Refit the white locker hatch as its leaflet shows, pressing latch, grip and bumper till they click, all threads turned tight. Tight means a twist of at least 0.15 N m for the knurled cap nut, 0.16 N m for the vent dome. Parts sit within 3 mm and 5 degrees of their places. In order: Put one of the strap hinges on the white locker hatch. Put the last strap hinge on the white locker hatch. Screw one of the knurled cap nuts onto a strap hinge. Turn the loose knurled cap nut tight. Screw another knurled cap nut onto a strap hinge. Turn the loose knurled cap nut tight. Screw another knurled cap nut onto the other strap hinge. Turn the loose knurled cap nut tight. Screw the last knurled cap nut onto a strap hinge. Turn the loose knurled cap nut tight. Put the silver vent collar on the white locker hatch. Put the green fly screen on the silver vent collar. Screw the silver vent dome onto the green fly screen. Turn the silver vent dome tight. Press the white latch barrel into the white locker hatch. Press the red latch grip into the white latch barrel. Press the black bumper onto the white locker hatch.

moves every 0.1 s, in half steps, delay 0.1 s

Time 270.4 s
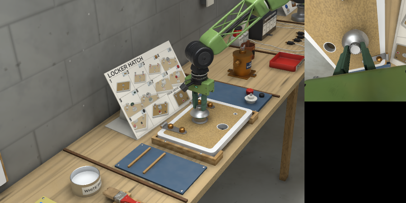C529 R535723626500600500434500575029e632609662

R500500500500542500506
hold
hold
hold
hold
R500500500500466500500
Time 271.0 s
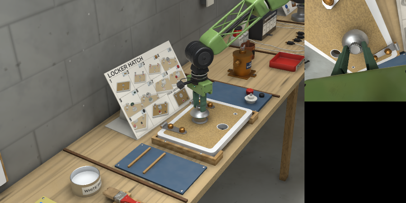C529 R535723626500600500449500586035e632609662

R500500500500430500500
R500500500500418500500
R500500500500418500500
R500500500500418500500
R500500500500416500500
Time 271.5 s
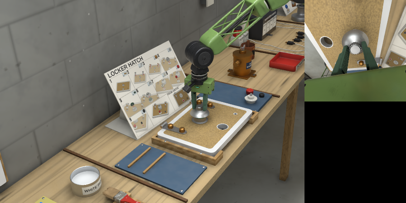C529 R535723626500600500405500532035e632609662

R500500500500416500500
R500500500499418498500
R500500500499418498500
R500500500500418500500
R500500500500418500500
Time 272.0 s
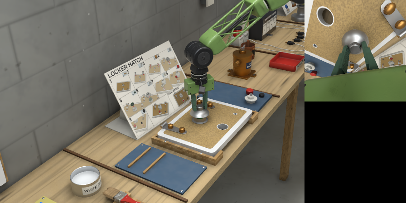C529 R535723626500600500410500456035e632609662

R500500500500418500500
R500502500500416500500
R500500500500416500500
R500500500500418500500
R500500500500418500500
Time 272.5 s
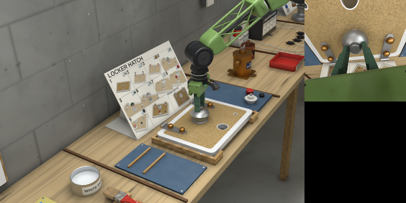C529 R535724626500600500467500406035e632609662

R500498500500418500500
R500500500500418500500
R500500500500418500500
R500500500500416500500
R500500500500416500500
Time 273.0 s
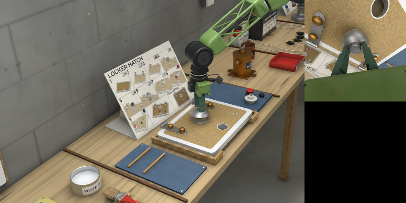C529 R535723626500600500542500409035e632609662

R500500500500418500500
R500500500500418500500
R500500500500418500500
R500500500500418500500
R500500500500418500500
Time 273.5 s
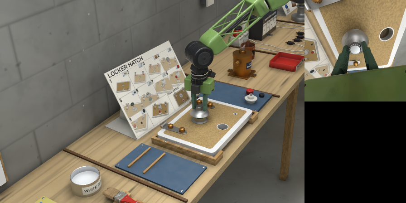C529 R535723626500600500594500465035e632609662

R500500500500416500500
R500502500500416500500
R500500500500418500500
R500500500500418500500
R500500500500418500500
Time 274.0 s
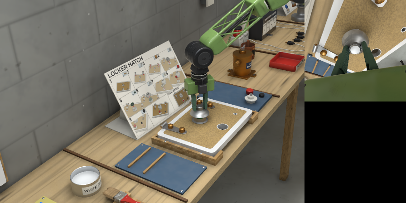C529 R535723626500600500591500541035e632609662

R500500500500426500490
R500500500500454500500
hold
hold
R500500500500508500500
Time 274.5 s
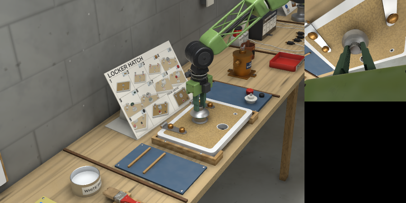C529 R535723626500600500571500570029e632609662

R500500500500538500494
R500500500500568500500
R500500500500582500500
R500500500500584500500
R500500500500582500500
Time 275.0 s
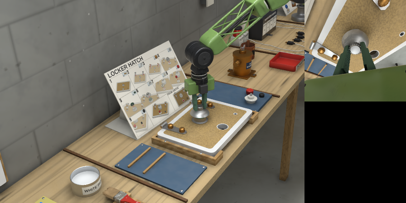C529 R535724626500600500598500519029e632609662

R500500500500582500500
R500500500500582500500
R500500500500582500500
R500500500500584500500
R500500500500584500500
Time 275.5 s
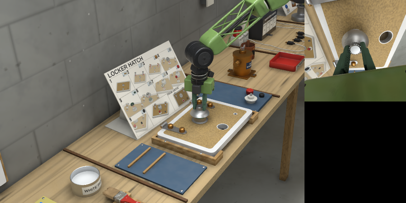C529 R535724626500600500584500445029e632609662

R500500500500582500500
R500500500500582500500
R500500500500582500500
R500500500500582500500
R500500500500584500500
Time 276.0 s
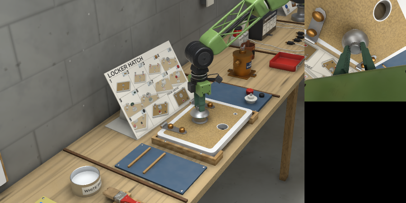C529 R535724626500600500522500402029e632609662

R500500500500584500500
R500500500500582500500
R500500500500582500500
R500500500500582500500
R500500500500582500500
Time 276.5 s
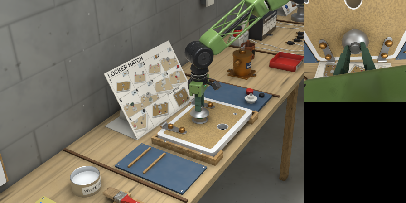C529 R535724626500600500447500415029e632609662

R500500500500584500500
R500500500500584500500
R500500500500582500500
R500500500500582500500
R500500500500582500500
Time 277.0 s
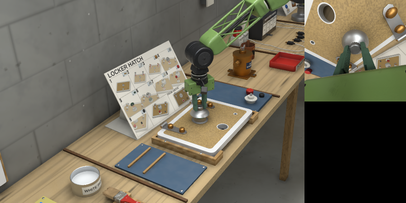C529 R535724626500600500403500477029e632609662

R500500500500582500500
R500500500500584500500
R500500500500584500500
R500500500500582500500
R500500500500582500500
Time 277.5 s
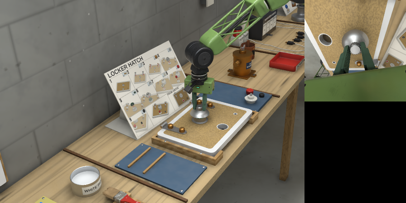C529 R535724626500600500414500551029e632609662

R500500500500582500500
R500500500500572500510
R500500500500542500506
R500500500500514500500
hold
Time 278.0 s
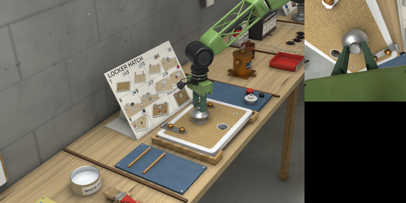C529 R535724626500600500449500586035e632609662

hold
hold
R500500500500466500500
R500500500500432500500
R500500500500418500500
R500500500500418500500
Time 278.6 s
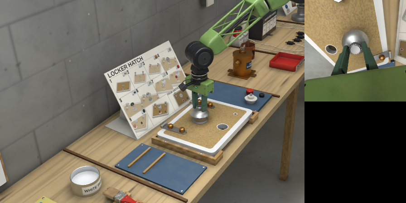C529 R535724626500600500419500559035e632609662

R500500500500418500500
R500500500500418500500
R500500500500418500500
R500500500500418500500
R500500500500416500500
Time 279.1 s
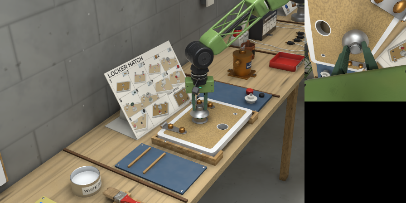C529 R535724626500600500401500486035e632609662

R500500500500416500500
R500500500500418500500
R500500500500418500500
R500500500500418500500
R500500500500418500500
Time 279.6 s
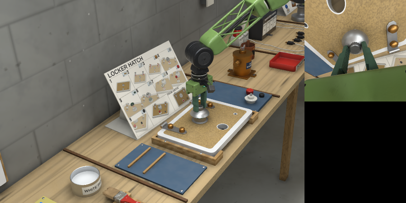C529 R535724626500600500439500421035e632609662

R500500500500418500500
R500500500500418500500
R500500500500418500500
R500500500502418499500
R500500500502418499500
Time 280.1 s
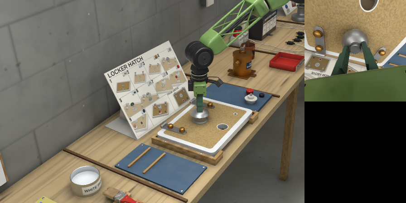C529 R535724626500600500511500401035e632609662

R500500500500418500500
R500500500500418500500
R500500500500418500500
R500502500500418500500
R500500500500418500500
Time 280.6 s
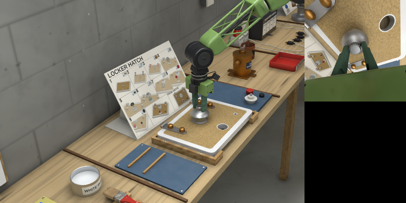C529 R535724626500600500577500437035e632609662

R500498500500418500500
R500500500500418500500
R500500500500418500500
R500500500500418500500
R500500500500418500500
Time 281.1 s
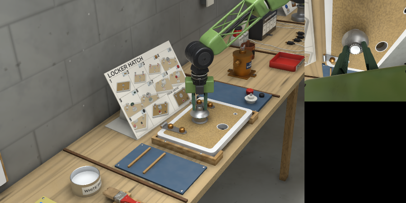C529 R535724626500600500600500508035e632609662

R500500500500418500500
R500500500500418500500
R500500500500418500500
R500500500500418500500
R500500500500418500500
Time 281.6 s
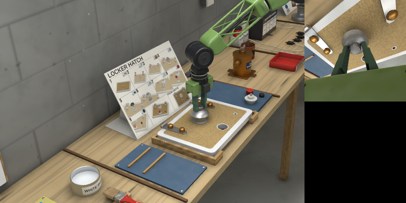C529 R535724626500600500566500575035e632609662

R500500500500418500500
R500500500500418500465
R500500500500438500500
R500500500500472500500
hold
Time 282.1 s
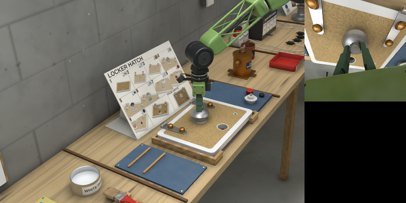C529 R535724626500600500513500599029e632609662

hold
hold
R500500500500534500500
R500500500500568500500
R500500500500582500500
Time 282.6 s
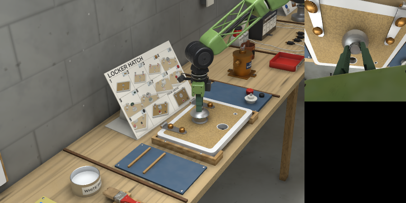C529 R535724626500600500537500593028e632609662

R500500500500582500500
R500500500500582500500
R500500500500582500500
R500500500500582500500
R500500500500582500500
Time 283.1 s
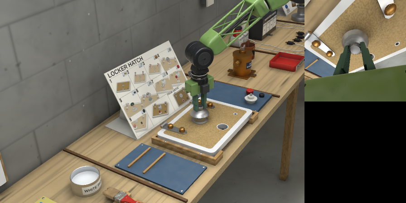C529 R535724626500600500591500541028e632609662

R500500500500582500500
R500500500500582500500
R500500500500582500500
R500500500500582500500
R500500500500582500500
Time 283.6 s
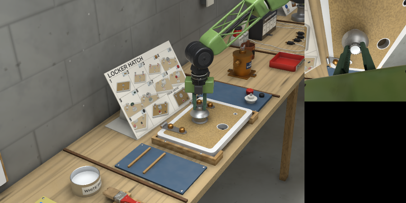C529 R535724626500600500594500466028e632609662

R500500500500582500500
R500500500500582500500
R500500500500582500500
R500500500500582500500
R500500500500582500500
